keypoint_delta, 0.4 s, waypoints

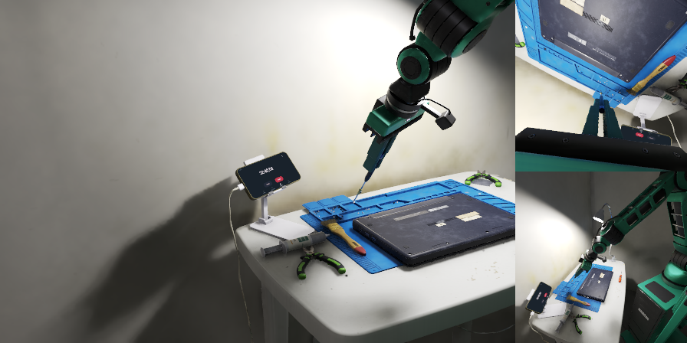R 222 320 972, -20 82 54, -79 19 -59, 9. Camera 460, -3 31 95, 100 8 0

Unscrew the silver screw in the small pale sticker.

R501499502496511482502492514
